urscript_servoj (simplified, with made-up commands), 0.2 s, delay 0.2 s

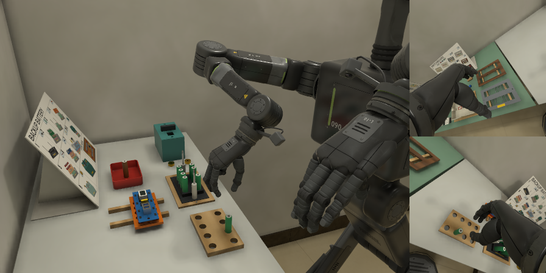R joints 104 29 -106 126 57 -86 109, 401 -65 146, 0 0 -100, 99 -12 0, 31, tips 15 24 125, 24 70 126, 6 70 125, -10 40 66, -22 39 60. L joints 88 62 -50 118 77 -102 48, 418 284 339, 0 0 -100, -100 0 0, 96, tips 15 12 123, 21 -106 124, 4 -106 125, -13 -107 122, -28 -104 102. Torso joints 353. Base. Camera 751 561 627, -38 -82 -42, -91 42 0
right: servoj([1.8065, 0.4983, -1.8506, 2.2044, 0.9998, -1.4974, 1.8942])
right: rq_move(173)
right: set_thumb([0.015, 0.024, 0.125])
right: set_index([0.024, 0.070, 0.126])
right: set_middle([0.006, 0.070, 0.125])
right: set_ring([-0.010, 0.040, 0.066])
right: set_little([-0.022, 0.039, 0.060])
left: servoj([1.5431, 1.0832, -0.8655, 2.0626, 1.3406, -1.7845, 0.8438])
left: rq_move(0)
left: set_thumb([0.015, 0.012, 0.123])
left: set_index([0.021, -0.106, 0.124])
left: set_middle([0.004, -0.106, 0.125])
left: set_ring([-0.013, -0.107, 0.122])
left: set_little([-0.028, -0.104, 0.102])
set_torso([0.353])
set_base([0.000, 0.000, 0.0000])

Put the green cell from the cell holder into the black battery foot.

right: servoj([1.7005, 0.4370, -1.9082, 2.1795, 0.8764, -1.4967, 1.9718])
right: rq_move(172)
left: servoj([1.5440, 1.0825, -0.8650, 2.0631, 1.3413, -1.7853, 0.8450])
set_base([0.000, 0.000, -0.0001])
